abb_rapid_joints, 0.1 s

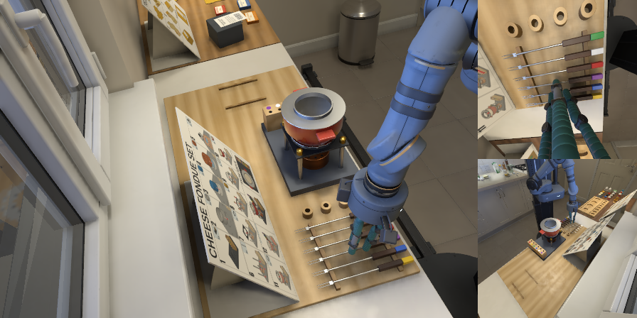R joints 52 -101 41 120 -20 14 98, 404 139 862, 12 5 -99, -59 -80 -12, 23. Torso joints 793. Base. Camera 487 617 1662, 20 -65 -73, -98 -16 -13
MoveAbsJ [51.7,-101.3,41.1,120.0,-20.1,14.5,98.5], vmax, fine, tool0;
g_MoveTo 23.4;
Set_torso [792.7];
Set_base [0.0,0.0,0.0];

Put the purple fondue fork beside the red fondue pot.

MoveAbsJ [52.2,-101.7,41.7,119.8,-20.4,14.0,99.0], vmax, fine, tool0;
Set_base [0.1,-0.2,0.0];
